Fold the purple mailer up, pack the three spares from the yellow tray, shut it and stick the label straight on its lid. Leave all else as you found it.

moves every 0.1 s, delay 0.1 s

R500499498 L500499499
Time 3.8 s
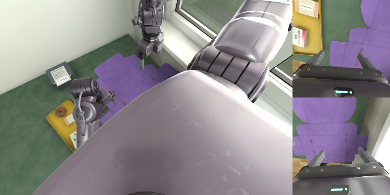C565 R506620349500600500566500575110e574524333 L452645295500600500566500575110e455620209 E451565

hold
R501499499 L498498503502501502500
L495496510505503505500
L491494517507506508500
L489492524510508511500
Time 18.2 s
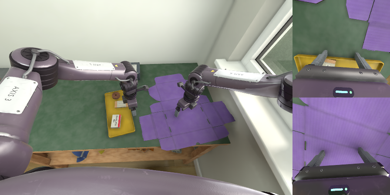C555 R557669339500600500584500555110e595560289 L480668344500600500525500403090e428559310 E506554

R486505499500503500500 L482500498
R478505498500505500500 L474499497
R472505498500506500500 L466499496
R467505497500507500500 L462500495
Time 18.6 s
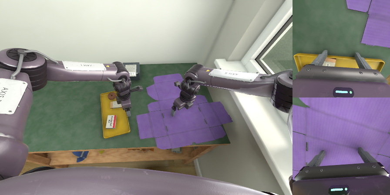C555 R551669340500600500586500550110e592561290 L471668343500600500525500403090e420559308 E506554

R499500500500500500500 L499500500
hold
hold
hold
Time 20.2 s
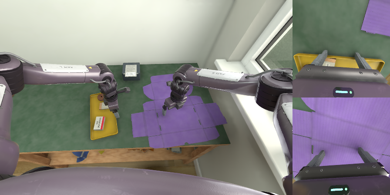C555 R540669340500600500590500544110e585563293 L456668341500600500525500403090e409557303 E506554

R481502498500505500500 L480499497
R482502499500505500500 L481499497
R482502499500504500500 L481500497
R483502498500504500500 L481500497
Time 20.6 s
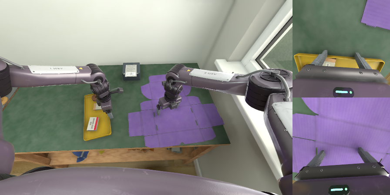C555 R532669340500600500592500538110e580565295 L447668341500600500525500403090e403556299 E506554

R483502498500504500500 L480500496
R483502498500504500500 L480500497
R482502498500505500500 L481500497
R482502498500505500500 L481499497
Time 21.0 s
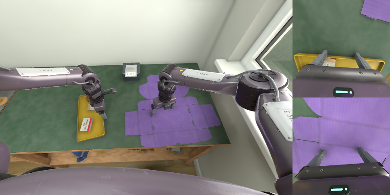C555 R524669340500600500595500532110e575567296 L438668340500600500525500403090e397555295 E506554

R484502499500504500500e483502503 L482499497
R486502498500503500500e485501503 L484499497e496497494
R491500498500502500500 L493498498e499497499
R498496499 L503493499e502497502
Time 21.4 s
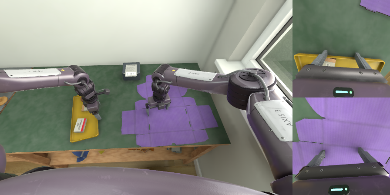C555 R518668340500600500596500527110e570567297 L431668339500600500525500403090e394554292 E506554

R502485499 L508483499e501493501
R502475499 L508474499e498489500
R501481499 L505481499
L502493499
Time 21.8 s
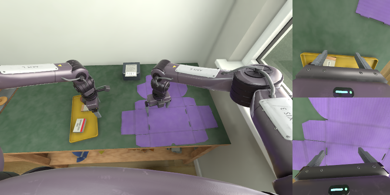C555 R517662339500600500596500526110e571564297 L433660339500600500525500403090e393551290 E506554

hold
hold
hold
R502499498
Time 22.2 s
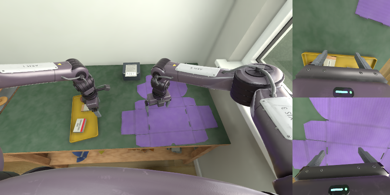C555 R517662340500600500596500526110e571563297 L433660339500600500525500403090e393550290 E506554

L502498498
L503498498
hold
hold
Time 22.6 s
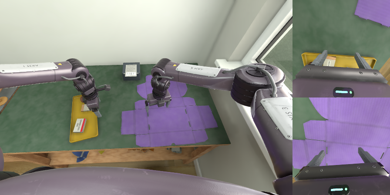C555 R517662339500600500596500526110e571563297 L434660339500600500525500403090e393550291 E506554

R513500497500501500460 L511500496500493500460
R526500495500502501460 L520500493500485500500
R531501494500502501460 L524501491500482499500
R531501494500502501500 L525500492500482499500
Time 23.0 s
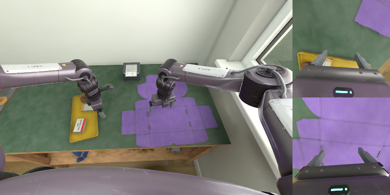C555 R525662338499600500597501524110e577563296 L440660337500600500539500408090e394551292 E506554

R530500494500502501500 L524501491500483499500
R529500494500503501460 L522501492500483499500
R529501494500503501465 L522501492499482499500
R530501494e520495491 L523501492499482499500
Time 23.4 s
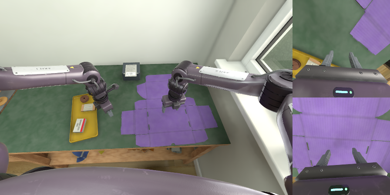C555 R537662336498600500598502521070e588563292 L449661334502600500562499422050e396554294 E506554

R530501494499502500500 L524501491500483500500e513505510
R530500495499503500500 L524501491500483500500e512504509
R530500494500502501500 L523501492499482499500e513506509
R530501494500502501500 L523501492499482499500
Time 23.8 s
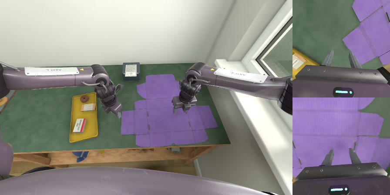C555 R550663334497600499598503517050e597561287 L460662330503600500581498441050e401557297 E506554

R529501494500502501500 L522501492500482499500
R529500494500502501500 L522501492500482499500
R529500494500503500500 L522501491500483499500
R529501495500503500500 L523501492500483499500
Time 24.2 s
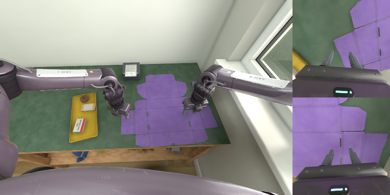C555 R563663332496600500599504514050e606561280 L469663327504600500594496466050e405560300 E506554

R529501495500502501500 L523501491499482499500
R529500495500502501500 L522501492499482499500e516505508
R529500494500502501500 L522501492500482499500e516507507
R526501495500502500500 L521502493500484499500e515508506
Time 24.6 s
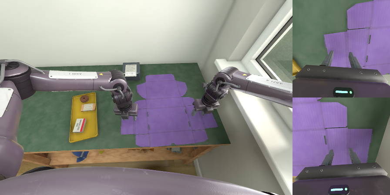C555 R576664330494600500599506510050e612560274 L479663324505600500600495493050e411563303 E506554

R516507496 L512508495500490500500
R504513498500501500500 L503513498
R499513499 L499513499
R498508500 L498509499
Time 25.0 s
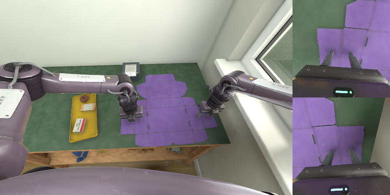C555 R582668329494600500599506508050e614561271 L484667322505600501600495505050e415566305 E506554

R499505499 L499505499
R498505499 L498504500
R493505495499502501500e497502503 L493504503499502499500
R487505491499504501500e498501502 L487504506499504499500
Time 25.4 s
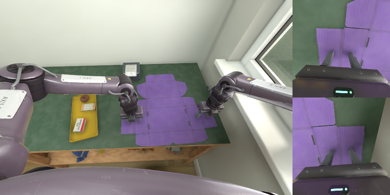C555 R582668330495600500600505508050e614562273 L484668323505600501600495505049e416568306 E506554

R483505488499504501500 L482504508500505500500
R482505487499505502500 L481504508501506500500
R482505487499505502500 L482504508500505499500
R483505487499505502500 L483504508500505499500
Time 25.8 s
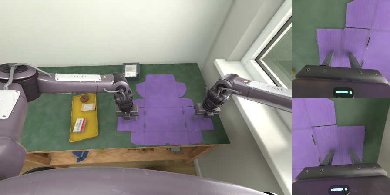C555 R576669326496600501600504501050e614562272 L478668326505600500600495497049e413566304 E506554

R482505487499505502500 L483504508500505499500
R482505487499505502500 L482504507500505500500
R482505487499505502500 L483504508500505500500
R483505488499505502500 L484504508500505499500
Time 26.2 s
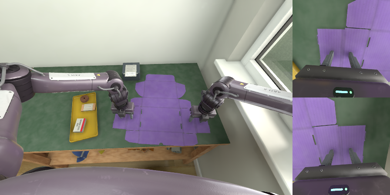C555 R570669322496600501600504493050e614563272 L472668330505600500599495490049e409565303 E506554

R488505491 L489504504
L494503501
R496502496 L497500499
R497498496 L498497499
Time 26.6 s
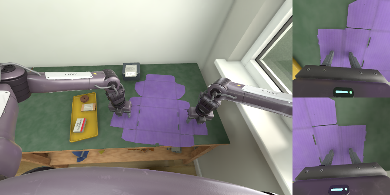C555 R567669320496600501599504490050e614564272 L469668332505600500599495487049e408564302 E506554

R498492497 L498491499
R499488498 L499487499
R499491499 L500491498501501500500
hold
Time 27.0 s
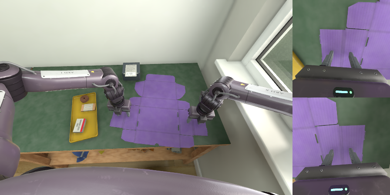C555 R566665319495600501599505490050e615563270 L469665331506600500599494487050e406563300 E506554

R500499499
hold
hold
L499499499
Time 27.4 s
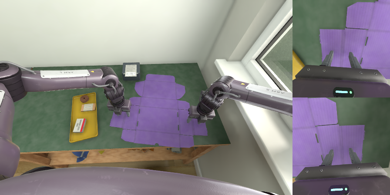C555 R566665319494600500599506490050e615563270 L469665331505600500599495486050e406562300 E506554

L498499499
L498499500
hold
hold
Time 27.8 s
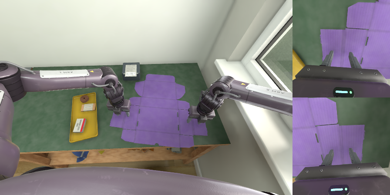C555 R566665319494600501599506490050e615563270 L468665331505600500599495486050e406562300 E506554

hold
R513498498 L488499500e495494498
R527497498e509493490 L477497501e488493493
R532496497 L473496502500499500500
R529497498 L475498502
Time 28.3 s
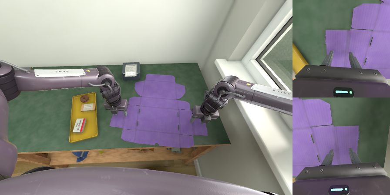C555 R572664319494600500599506490050e618561267 L463664332505600500599495486050e402560298 E506554

R518507498 L485507501
R506515500 L495514500
R500515500 L499515500
R500510500 L500511500
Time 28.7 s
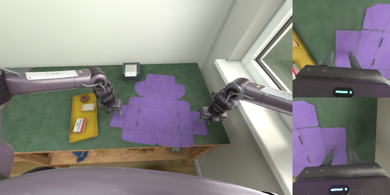C555 R580667319494600500599506490050e620561264 L456667333505600500599495487050e399561296 E506554

R500505498
L500503498
hold
hold
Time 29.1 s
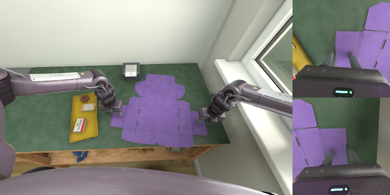C555 R581669320495600501599505490050e619562265 L457669334505600500599495487050e400563297 E506554

R497502498 L502500498
R494499499 L505498498
R490499499500499501500 L509498497
R490498499 L509497497
